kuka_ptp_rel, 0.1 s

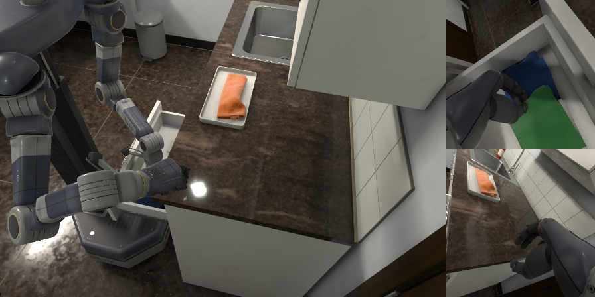R joints 68 56 -46 99 91 -92 -38, 459 -272 1077, 15 21 -97, 55 80 26, 30, tips 15 25 124, 24 69 125, 6 69 125, -10 40 66, -21 39 59. L joints 71 -13 -107 76 -1 -68 -46, 272 -64 665, -6 34 -94, -16 92 35, 0, tips 16 -42 123, 23 -57 125, 6 -56 124, -10 -43 56, -22 -42 51. Torso joints 604. Base. Camera 658 -655 1761, -11 61 -79, 97 23 3

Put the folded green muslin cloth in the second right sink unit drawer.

R: GRIP(29.8)
L: PTP_REL {A1 0.68, A2 -0.74, A3 -0.30, A4 -0.64, A5 -1.15, A6 -0.12, A7 0.00}
